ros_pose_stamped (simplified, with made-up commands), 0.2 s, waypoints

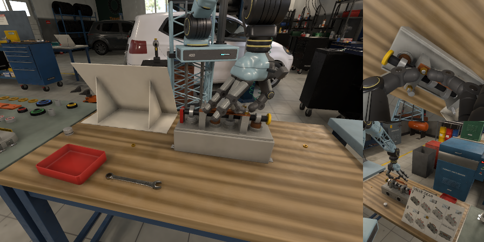R 767 -21 164, 0 1 -100, 12 -99 -1, 13, tips 0 -19 158, 30 124 157, 0 17 160, -30 123 159. Base. Camera 1221 -312 394, -87 16 -47, 18 98 0
pose: {position: {x: 0.7668, y: -0.0213, z: 0.1635}, orientation: {x: -0.998, y: -0.062, z: -0.002, w: 0.003}}
gripper: {position: 0.0128}
thumb: {thumb_x: 0.0000, thumb_y: -0.0192, thumb_z: 0.1576}
index: {index_x: 0.0303, index_y: 0.1243, index_z: 0.1571}
middle: {middle_x: 0.0000, middle_y: 0.0169, middle_z: 0.1602}
ring: {ring_x: -0.0303, ring_y: 0.1228, ring_z: 0.1588}
base: {forward: 0.0000, left: 0.0000, turn_left: 0.000}

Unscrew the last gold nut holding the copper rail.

pose: {position: {x: 0.7673, y: -0.0215, z: 0.1634}, orientation: {x: -0.998, y: -0.061, z: -0.001, w: 0.002}}
gripper: {position: 0.0129}
thumb: {thumb_x: 0.0000, thumb_y: -0.0193, thumb_z: 0.1577}
index: {index_x: 0.0303, index_y: 0.1244, index_z: 0.1576}
middle: {middle_x: 0.0000, middle_y: 0.0166, middle_z: 0.1601}
ring: {ring_x: -0.0303, ring_y: 0.1251, ring_z: 0.1572}
base: {forward: 0.0002, left: 0.0000, turn_left: 0.000}
